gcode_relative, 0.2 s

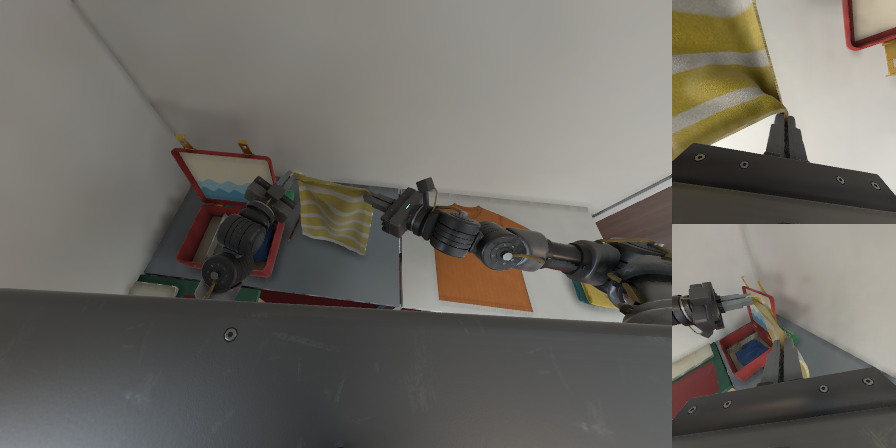R 450 -64 402, 59 75 -30, 79 -62 1, 3. L 507 147 401, 93 -31 -18, 36 80 48, 3. Base. Head 3 61. Camera 116 3 863, 48 3 -88, 5 -100 0

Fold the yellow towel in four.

T1 G91 G1 X12.7 Y-3.7 Z-3.4 A-0.6 B0.0 C-0.2 S0.0
T2 G91 G1 X12.0 Y-4.4 Z-2.9 A0.5 B0.7 C-0.1 S1.0
